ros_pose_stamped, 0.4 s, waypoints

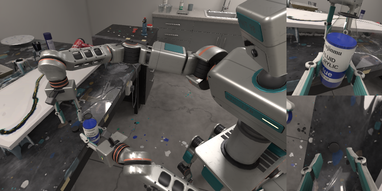R 786 -431 87, 0 0 -100, 95 -31 0, 59. L 735 -300 91, 31 -92 -25, -95 -32 0, 50. Camera 780 164 609, -42 -68 -61, -86 51 3
right_pose: {position: {x: 0.7856, y: -0.4308, z: 0.0866}, orientation: {x: 0.809, y: 0.587, z: 0.001, w: 0.001}}
right_gripper: {position: 0.0589}
left_pose: {position: {x: 0.7347, y: -0.2997, z: 0.0912}, orientation: {x: 0.642, y: -0.460, z: 0.499, w: 0.358}}
left_gripper: {position: 0.0499}

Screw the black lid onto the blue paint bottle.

right_pose: {position: {x: 0.7856, y: -0.4294, z: 0.0225}, orientation: {x: 0.810, y: 0.587, z: 0.001, w: 0.000}}
right_gripper: {position: 0.0529}
left_pose: {position: {x: 0.7347, y: -0.2997, z: 0.0916}, orientation: {x: 0.641, y: -0.460, z: 0.498, w: 0.359}}
left_gripper: {position: 0.0443}
